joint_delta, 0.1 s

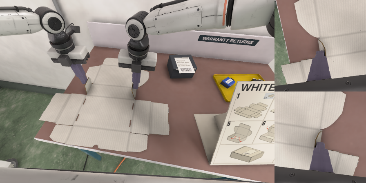R joints 106 1 -120 74 117 -65 67, 493 27 70, 0 5 -100, -6 -100 -5, 0. L joints 104 45 -116 89 103 -73 35, 510 265 70, 0 -5 -100, -7 -100 5, 0. Torso joints 383. Head 3 53. Camera 143 4 494, 60 3 -80, 5 -100 0

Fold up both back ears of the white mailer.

R462520517509484569496501 L453514528493533548470501 E500500
